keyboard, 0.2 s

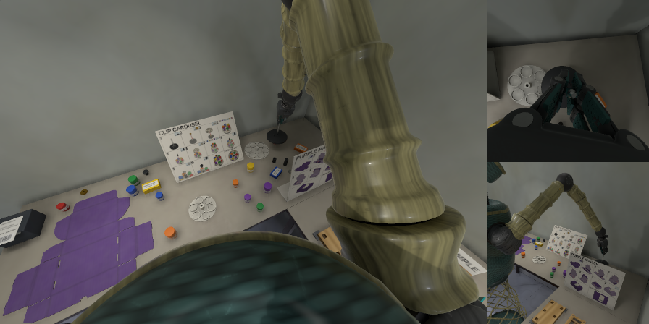R 214 555 803, -1 90 44, 100 0 2, 9. Base. Camera 779, 0 76 65, 100 0 0

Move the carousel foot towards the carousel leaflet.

> a32 r1 s35 q3 x9
